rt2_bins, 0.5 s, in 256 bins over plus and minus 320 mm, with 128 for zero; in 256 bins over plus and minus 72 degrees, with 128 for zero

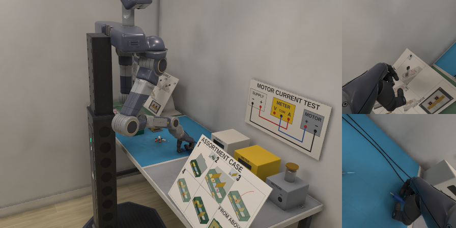R 303 -149 -4, 0 0 -100, 98 17 0, 12, tips 17 28 106, 17 66 107, 6 44 74, -10 41 66, -21 39 60. L 359 443 262, 26 22 -94, -96 4 -26, 12, tips 17 -28 106, 17 -66 108, 6 -43 74, -10 -41 66, -22 -39 59. Base. Camera -425 -1477 811, 40 84 -36, 91 -42 4

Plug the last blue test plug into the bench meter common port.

0 128 128 128 128 128 128 243 128 130 128 128 125 128 128 128 128 128 128 128 128 128 128 128 128 128 128 128 128 222 128 128 128 128 128 128 128 128 128 128 128 128 128 128 128 128 128 128
